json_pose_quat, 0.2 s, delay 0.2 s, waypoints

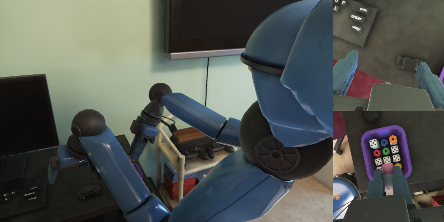R 543 300 820, 1 42 -91, 100 -2 0, 17. L 504 501 829, 42 28 -87, 21 -96 -21, 94. Camera -106 469 1282, 83 -37 -41, -40 -92 1
{"right": {"position": [0.543, 0.300, 0.820], "rotation": [0.151, -0.699, -0.682, -0.155], "gripper": 0.017}, "left": {"position": [0.504, 0.501, 0.829], "rotation": [0.125, -0.963, -0.080, -0.226], "gripper": 0.094}}

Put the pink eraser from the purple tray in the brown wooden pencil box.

{"right": {"position": [0.583, 0.232, 0.820], "rotation": [0.133, -0.767, -0.604, -0.171], "gripper": 0.000}, "left": {"position": [0.504, 0.501, 0.830]}}
